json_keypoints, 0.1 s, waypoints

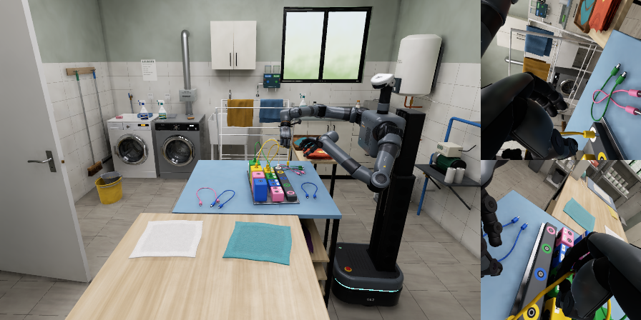R 615 66 207, 1 0 -100, 9 100 0, 0, tips 14 41 106, 24 46 108, 6 45 64, -14 42 56. L 501 62 187, 63 -16 -76, -7 96 -26, 45, tips 17 -16 124, 26 -78 125, 6 -78 124, -15 -78 121. Base. Camera 741 1763 736, 9 -94 -34, -100 -10 0
{"right": {"points": [613.9, 65.5, 326.6, 613.7, 56.0, 206.6, 615.6, 75.9, 206.7], "thumb": [14.2, 41.2, 106.3], "index": [23.8, 46.0, 107.8], "middle": [5.6, 45.1, 63.7], "ring": [-13.5, 42.5, 56.4]}, "left": {"points": [424.5, 81.2, 277.5, 498.4, 93.4, 178.3, 502.7, 30.9, 195.1], "thumb": [16.9, -16.2, 123.5], "index": [26.3, -77.6, 124.7], "middle": [5.6, -77.6, 124.4], "ring": [-15.3, -77.7, 121.1]}, "base": [0.0, 0.0, 0.000]}

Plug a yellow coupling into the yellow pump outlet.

{"right": {"points": [614.7, 64.4, 326.9, 614.3, 54.4, 206.8, 616.3, 75.3, 206.9], "thumb": [18.5, 50.5, 101.9], "index": [22.9, 36.2, 100.5], "middle": [5.6, 45.2, 63.6], "ring": [-13.3, 41.8, 57.1]}, "left": {"points": [424.1, 79.6, 277.5, 498.0, 93.4, 178.5, 503.1, 30.7, 194.9], "thumb": [17.0, -16.0, 123.5], "index": [26.8, -77.7, 124.7], "middle": [5.6, -77.7, 124.3], "ring": [-15.8, -77.8, 121.2]}, "base": [-0.1, 0.0, 0.000]}
